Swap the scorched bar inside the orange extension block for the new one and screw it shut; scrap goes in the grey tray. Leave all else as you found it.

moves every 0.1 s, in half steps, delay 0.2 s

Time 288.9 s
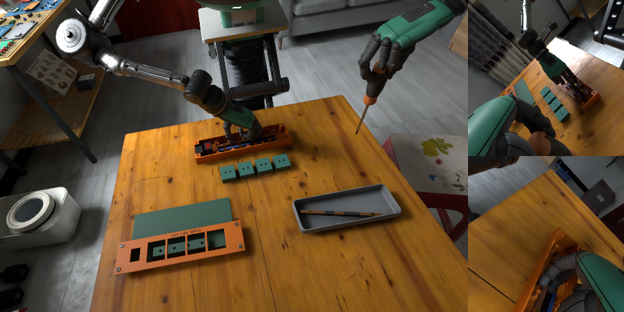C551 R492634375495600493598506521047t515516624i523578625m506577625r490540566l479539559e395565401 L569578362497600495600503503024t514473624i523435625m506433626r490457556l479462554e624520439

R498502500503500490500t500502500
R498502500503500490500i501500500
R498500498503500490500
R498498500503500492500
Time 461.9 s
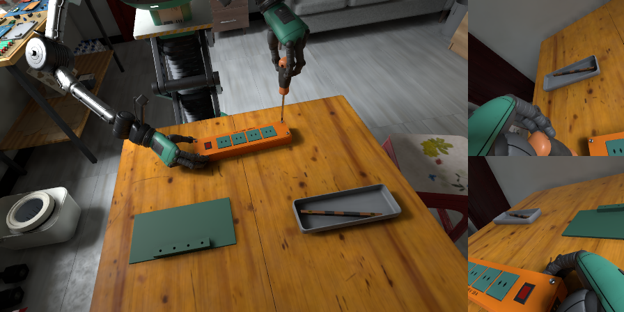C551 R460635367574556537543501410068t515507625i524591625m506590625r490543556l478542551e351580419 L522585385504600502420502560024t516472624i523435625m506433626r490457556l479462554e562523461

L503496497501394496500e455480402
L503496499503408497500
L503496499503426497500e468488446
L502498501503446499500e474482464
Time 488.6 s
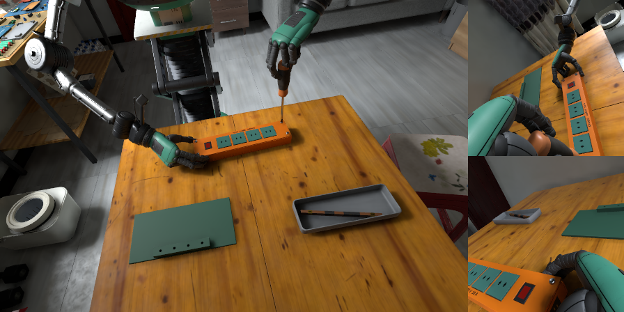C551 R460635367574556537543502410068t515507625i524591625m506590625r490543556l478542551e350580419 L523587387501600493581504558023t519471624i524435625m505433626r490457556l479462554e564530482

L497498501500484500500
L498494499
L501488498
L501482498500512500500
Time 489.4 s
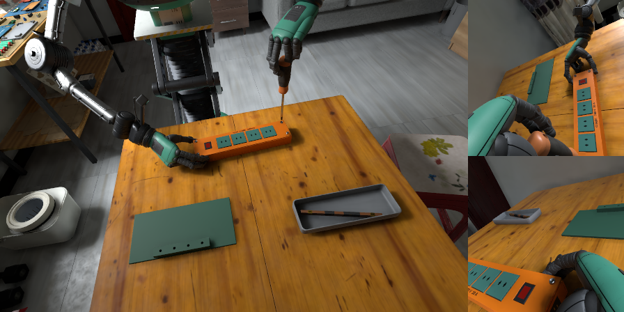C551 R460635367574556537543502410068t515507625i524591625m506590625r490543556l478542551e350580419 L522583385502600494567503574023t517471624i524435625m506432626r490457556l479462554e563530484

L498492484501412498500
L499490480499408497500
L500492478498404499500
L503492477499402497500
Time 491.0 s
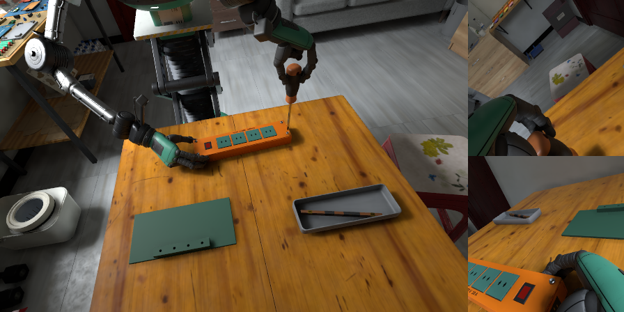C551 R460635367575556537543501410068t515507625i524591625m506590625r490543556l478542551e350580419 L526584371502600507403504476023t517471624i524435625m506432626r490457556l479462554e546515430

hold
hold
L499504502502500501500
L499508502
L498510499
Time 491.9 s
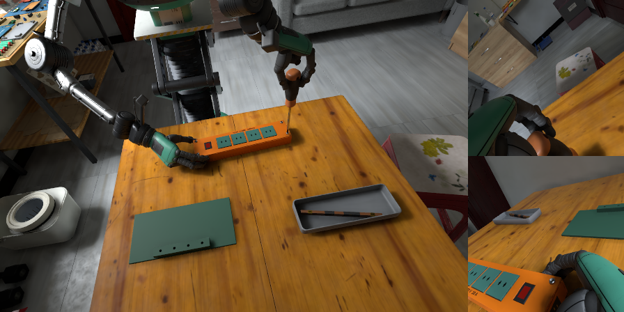C551 R460635367574556537543501410068t515507625i524591625m506590625r490543556l478542551e350580419 L526586371502600508403504475023t517471624i524435625m506432626r490457556l479462554e545516429

hold
hold
L499504502500508500500
L499506502500520500500
L499504504500536500500
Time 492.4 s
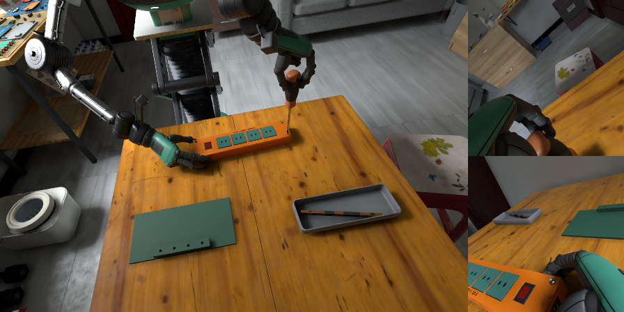C551 R460635367574556537543501410068t515507625i524591625m506590625r490543556l478542551e350581419 L526586371502600508403504476023t517471624i524435625m506432626r490457556l479462554e545516429

L497504503500550500500
L497506503502566501500e526492536
L496506505502580501500
L495506507499594502500e544496572
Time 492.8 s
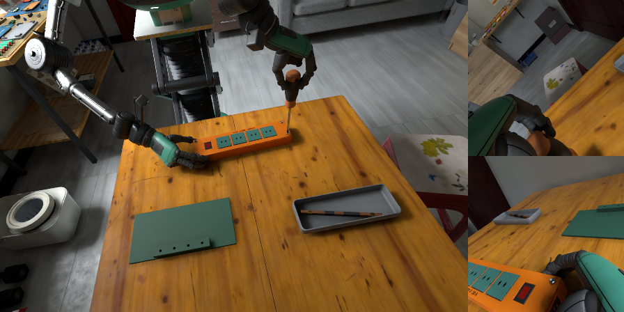C551 R460635367575556537543501410068t515507625i524591625m506590625r490543556l478542551e350581419 L525586371505600506400504503023t517471624i524435625m506432626r490457556l479462554e549515434

L494506509499604502500e553512593
L496506511501610503500e556536613
L497506512501612503500e551548624
L500506511499614502500e536550625
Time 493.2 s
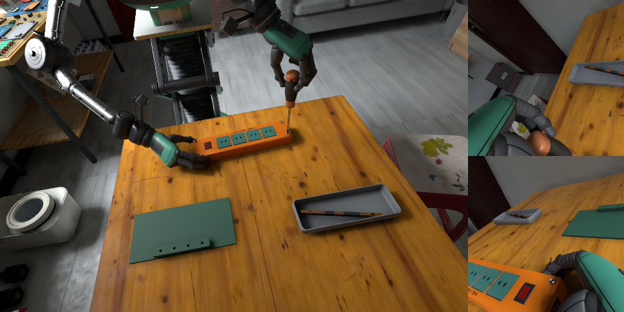C551 R460635367575556537543501410068t515507625i524591625m506590625r490543556l478542551e350581419 L524586372508600503423504564023t517471624i524435625m506432626r490457556l479462554e558517451

L501506509499612502500e523548613
L503506510499602502500e512538589
L505506509499592502500e504524560
L506506507499586504500
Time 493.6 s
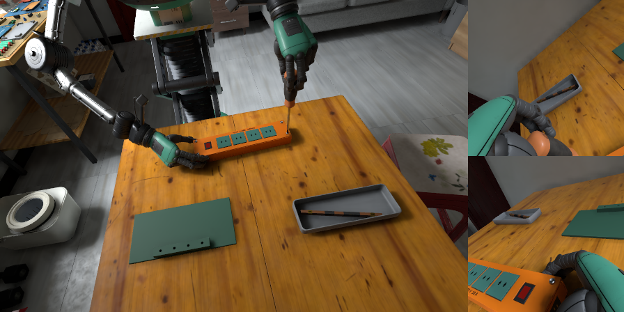C551 R460635367575556537543501410068t515507625i524591625m506590625r490543556l478542551e350581419 L524586373508600498490503599023t517471624i524435625m506432626r490457556l479462554e564526472

L507506505499584504500
L507506505499584502500
L507506503499584502500
L508506501499586502500
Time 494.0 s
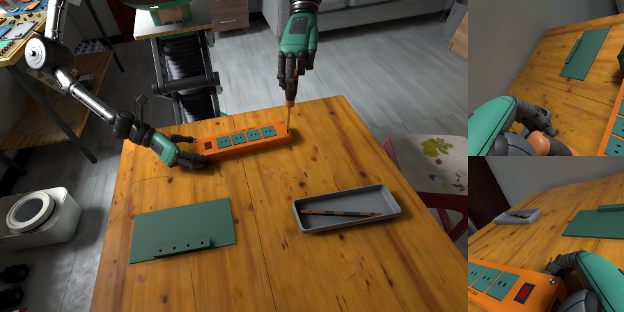C551 R460635367575556537543501410068t515507625i524591625m506590625r490543556l478542551e350580419 L525586374505600493554503584023t517471624i524435625m506432626r490457556l479462554e564527476

L506506500501592503500
L506506500501602503500
L507506499501608503500
L507506499501612503500e471488391
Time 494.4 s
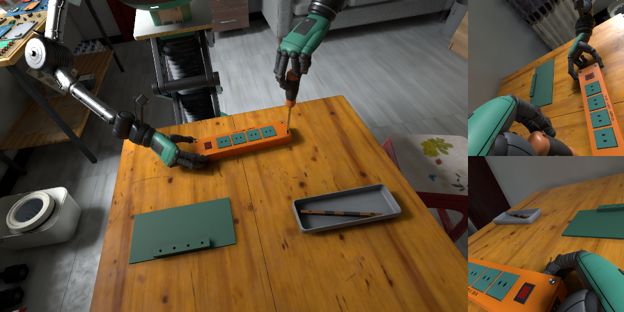C551 R460635367574556537543501410068t515507625i524591625m506590625r490543556l478542551e350580419 L526586375499600492594503535023t517471624i524435625m506432626r490457556l479462554e563525465

L506506496501612503500
L507506494500612500500
Ri498484500m501484498 L505506493500612500500
L502506494501612498500e440494403
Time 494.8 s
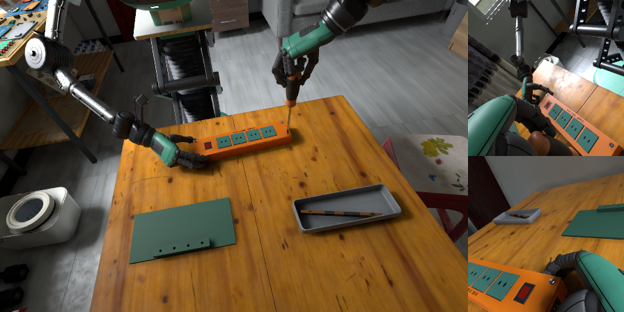C551 R460635367574556537543501410068t515507625i524591625m506590625r490543556l478542551e350580419 L527587374493600495591504460023t517471624i524435625m506432626r490457556l479462554e556524444

L500506494503608499500
L500506494501598498500e447486433
L500506494502584501500
L500504496501564498500
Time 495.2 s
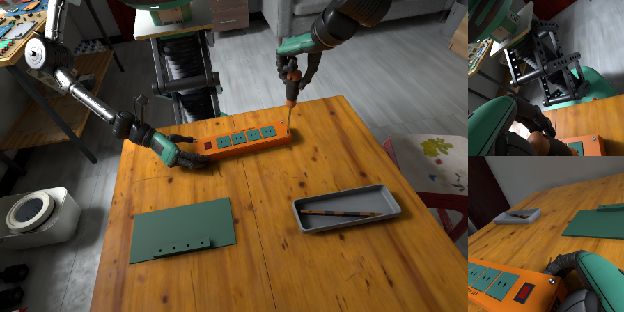C551 R460635367575556537543501410068t515507625i523591625m507590625r490543556l478542551e350580419 L528587373491600500547504412023t517471624i524435625m506432626r490457556l479462554e545523428

L499502497501544498500
L501494498
L500488500500500500500
L499488502500484500500
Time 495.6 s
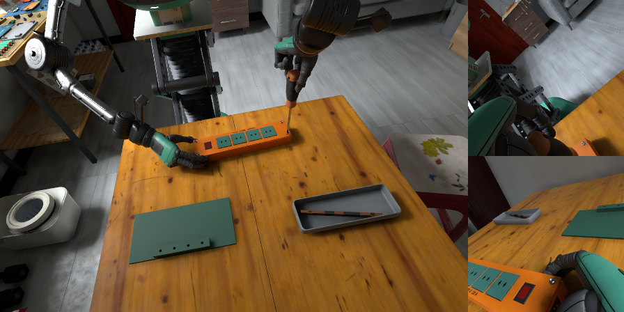C551 R460635367574556537543501410068t515507625i523591625m507590625r490543556l478542551e350580419 L528587372493600504509504401023t517471624i524435625m506432626r490457556l479462554e541522424

L499494504500470500500
L500498504500446500500e519500518
L500500504500424500500
L501498507500402500500
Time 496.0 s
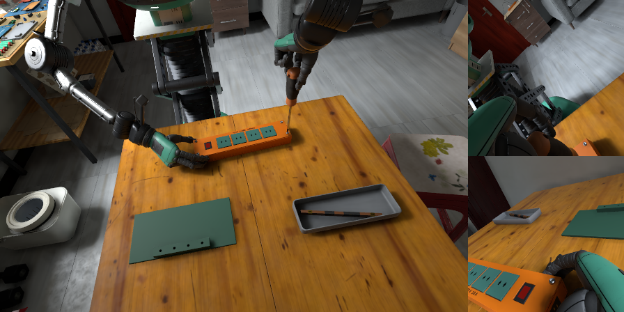C551 R460635367574556537543501410068t515507625i524591625m507590625r490543556l478542551e350580419 L527585373492600502530504405023t517471624i524435625m506432626r490457556l479462554e544522426

L498500510500390500500
L498498510500384500500
L495498507500382500500
L493496506500382500500e551502615
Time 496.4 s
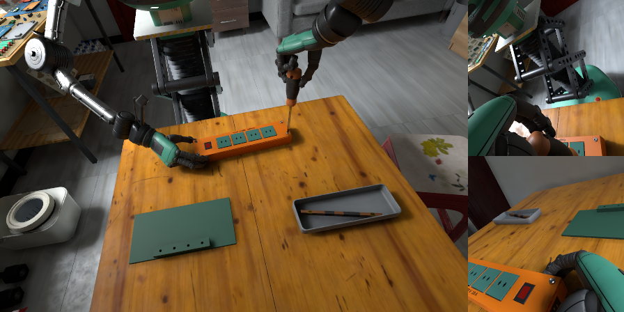C551 R460635367574556537543501410068t515507625i524591625m507590625r490543556l478542551e350580419 L527585374494600496586504449023t517471624i524435625m506432626r490457556l479462554e554524440

L491498505497382501500e541502618
L490498503497382501500
L493498501498384499500
L491498501498396499500
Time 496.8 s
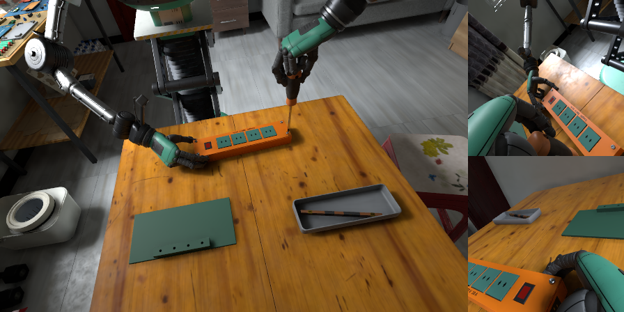C551 R460635367574556537543501410068t515507625i524591625m507590625r490543556l478542551e350580419 L526585374498600493598503518023t517471624i524435625m506432626r490457556l479462554e562525463

L491498501497408501500
L493498497497414501500
L493498497498414499500
L493498495499416497500
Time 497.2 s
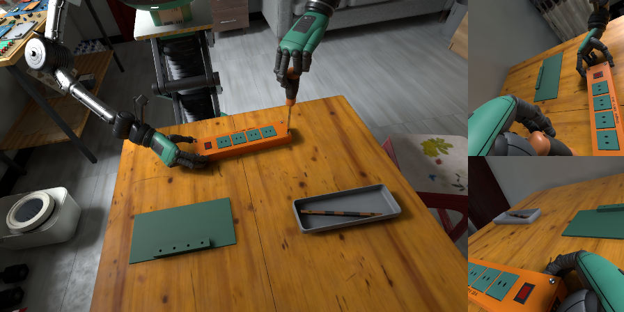C551 R460635367574556537543501410068t515507625i524591625m507590625r490543556l478542551e350580419 L525585375503600493562503578023t517471624i524435625m506432626r490457556l479462554e564527476

L493498495499414497500
L496498494499410497500
L497496492499404497500
L499498491499396497500
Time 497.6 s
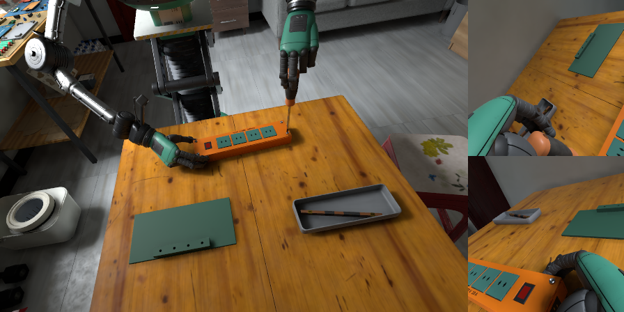C551 R460635367574556537543501410068t515507625i523591625m507590625r490543556l478542551e350580419 L524585374506600496507503600023t517471624i524435625m506432626r490457556l479462554e564527473

L500498489500388496500e476472383
L502498490501382496500e465472374
L504496491501382496500e451470375
L504498495501386496500e447482390
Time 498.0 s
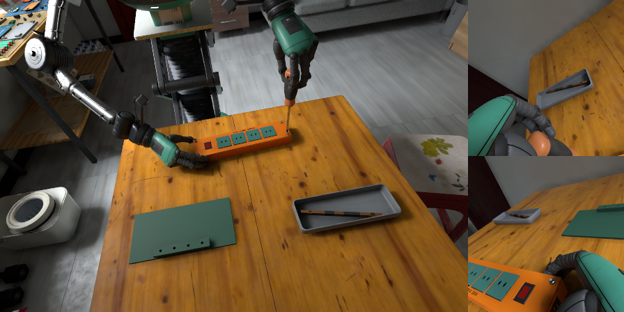C551 R460635367574556537543501410068t515507625i524591625m507590625r490543556l478542551e350580419 L525585372507600502430504571023t517471624i524435625m506432626r490457556l479462554e560523453

L506496496502394494500
L503498497503408497500e454500427
L503500499503424499500e460486445
L503498499503442499500e468480461
